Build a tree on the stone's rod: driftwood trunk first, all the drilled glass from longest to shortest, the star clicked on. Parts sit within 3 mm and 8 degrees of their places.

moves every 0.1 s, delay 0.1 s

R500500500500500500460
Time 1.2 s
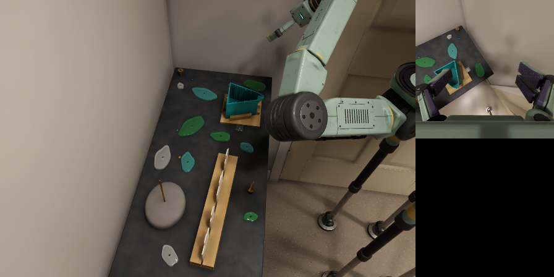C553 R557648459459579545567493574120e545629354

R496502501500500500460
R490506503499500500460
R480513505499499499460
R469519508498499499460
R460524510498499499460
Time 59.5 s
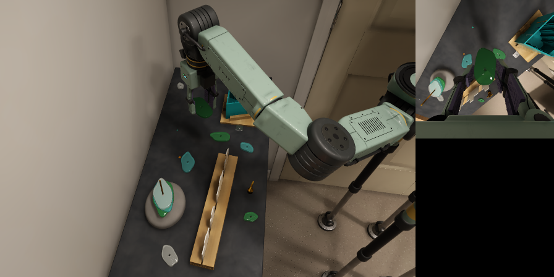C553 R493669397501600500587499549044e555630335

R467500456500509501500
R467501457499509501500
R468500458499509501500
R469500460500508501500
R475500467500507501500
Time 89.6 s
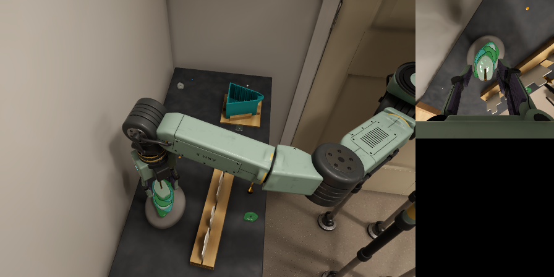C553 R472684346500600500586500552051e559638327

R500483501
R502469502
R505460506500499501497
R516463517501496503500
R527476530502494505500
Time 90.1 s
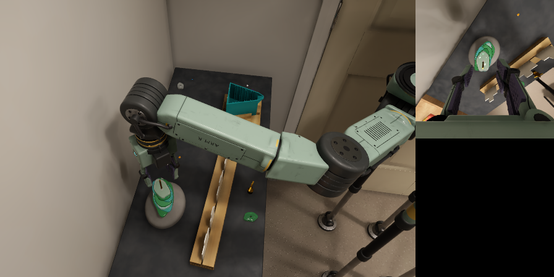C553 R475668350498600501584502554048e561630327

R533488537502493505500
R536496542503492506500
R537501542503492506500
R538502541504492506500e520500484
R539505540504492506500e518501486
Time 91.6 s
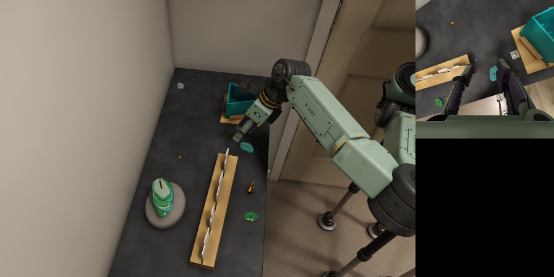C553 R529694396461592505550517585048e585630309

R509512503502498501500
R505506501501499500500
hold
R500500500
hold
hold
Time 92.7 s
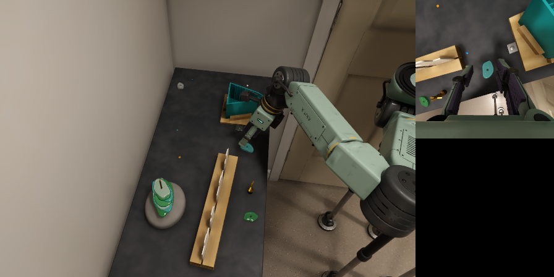C553 R532700397473596504550511586048e580631311

R501513500497500483500
R502513500498500484500
R502512500499500487500
R501512500499500492500
R500512499499500496472
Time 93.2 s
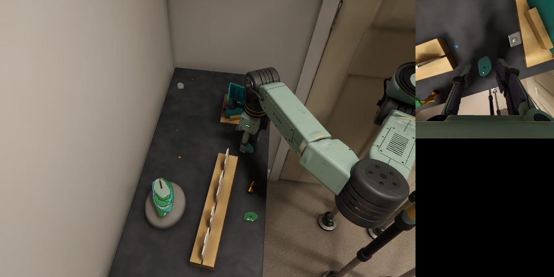C553 R532707397498600500551500586048e572635315

R500509500
R500505500
R500502500500500500500
hold
hold
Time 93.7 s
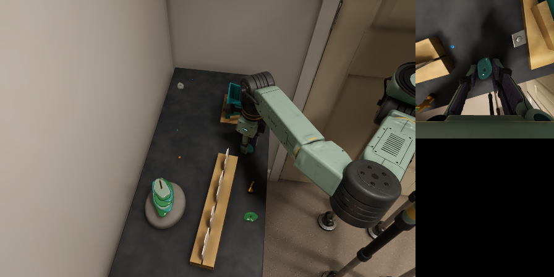C553 R532710397500600500551500586029e571636316

R500492500500500500495
R500482500500499500500
R500468500500497500500
R500457500500496500500
R500449500500494500500e507479504
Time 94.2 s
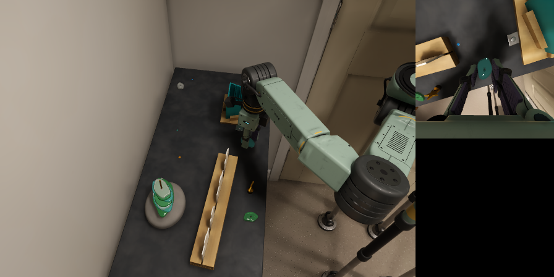C553 R532698397499600500548500588029e573630316

R498444499500492499500e503488503
R492445494500491499500e500495502
R485451486500491499500e502492503
R474463476499490500500e505491501
R465477468499490500500
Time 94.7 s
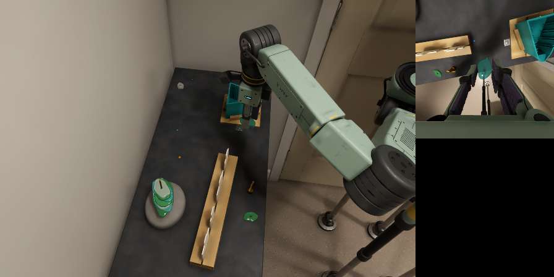C553 R526671391500600500534500594029e576625317

R460490463500491500500
R458497461500492500500
R458500460499492501500
R458501461499492501500
R457501461499492501500
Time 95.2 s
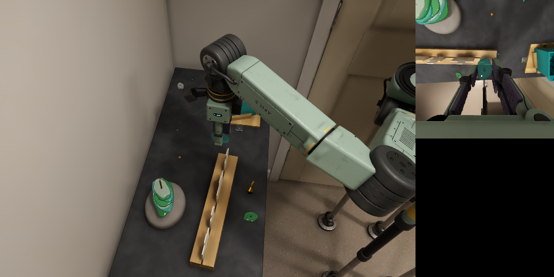C553 R504668371501600501519499598029e574626317

R458501462499492501500e490498509
R458501462499492501500e488497511
R461500463499493501500
R467501469499494501500
R472501475499495501500
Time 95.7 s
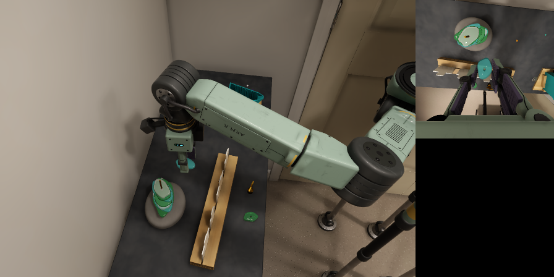C553 R484668352501600501505499600029e567627323

R480501483499496501500
R488501489
R494501494
hold
hold
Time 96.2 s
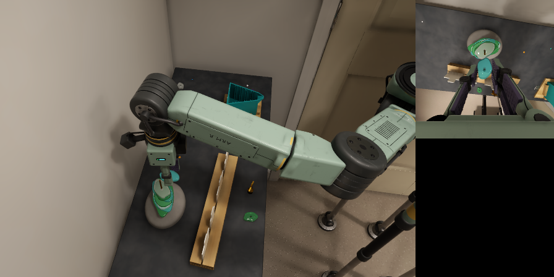C553 R478669346500600500502500600029e564628326

hold
R494501500
R489503501
R485506501
R485507501
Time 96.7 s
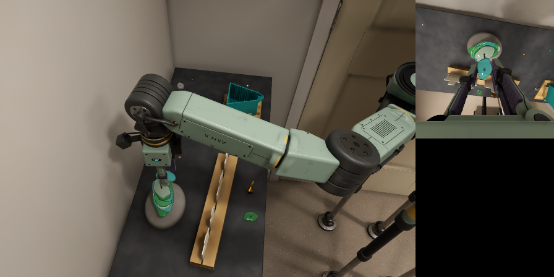C553 R474670346500600500502500600029e560629329

R491508501
R497509500
R500508499
R500507499
R500504500
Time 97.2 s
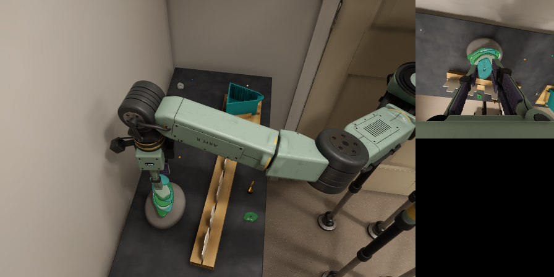C553 R472674346500600500502500600029e559631329

hold
hold
R500508500
R500515500
R500518500
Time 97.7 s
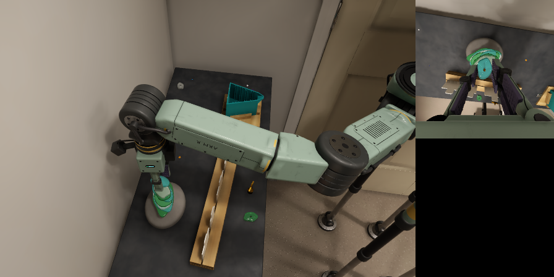C553 R472678346500600500502500600029e559632329

R500515501500500500517
R501509500
hold
hold
hold
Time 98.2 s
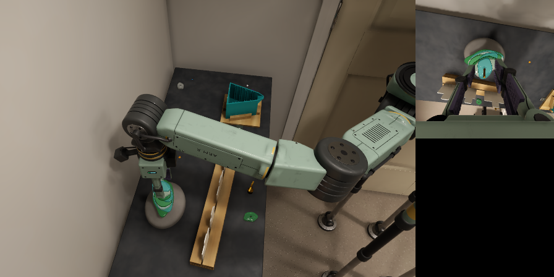C553 R472682347500600500502500600046e559634327

hold
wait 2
R501492500
R505485499500499501500
R521484497498499505500
R538488495497498508500
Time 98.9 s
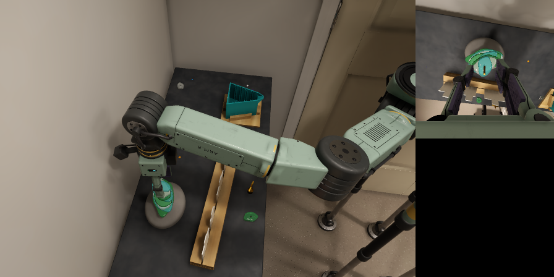C553 R474678346498600499501501600046e564631324

R550493493496498510500
R556498493496498511500
R557502493496498511500
R558504493496497511500
R555511493495497512500e564504476
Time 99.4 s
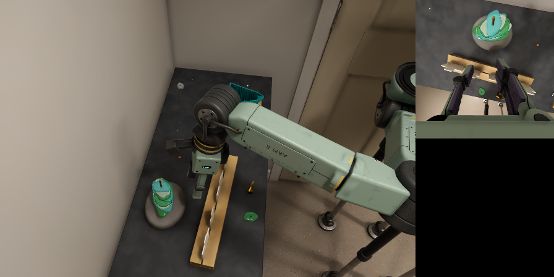C553 R501676343479597490496509600046e597626305

R554519492495497512500
R548528493495498512500
R540533494495498511500
R531533496496498509500
R523529498498498507500
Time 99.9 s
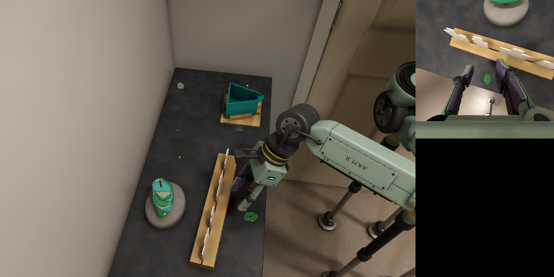C553 R524687340460589480489517598046e622631298

R514521499499499505500
R508514499499500503500
R504507499499500501500
hold
R500501500
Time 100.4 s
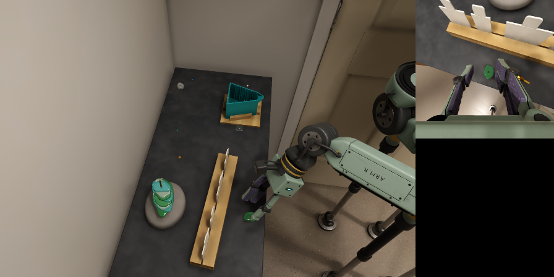C553 R532697339452585477486519597046e631637297

hold
hold
R500501500501500498500
R500503500503500494500
R499507499505500490500
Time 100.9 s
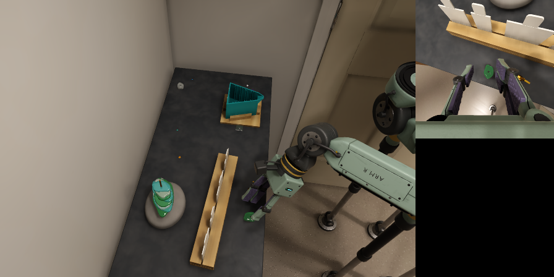C553 R532697339453585477486519597046e631637297

R499509499506500487500
R499510500507500485500
R499510500508500484500
R498510500508500484500
R499510500508500484500
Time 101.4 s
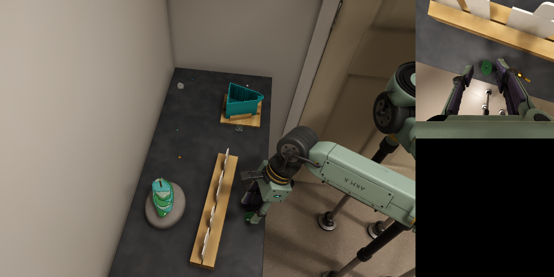C553 R531702339477597489490509599046e620637297

R499510500507500485500
R499510500506500487500
R499511500504500492500
R500512500502500496470
R501509500
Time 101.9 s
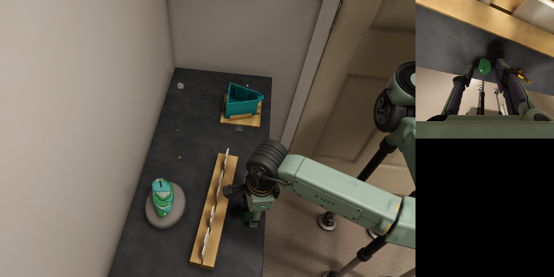C553 R530708339499600500491500600046e611640297

R500505500
hold
hold
hold
R499493499500500500496
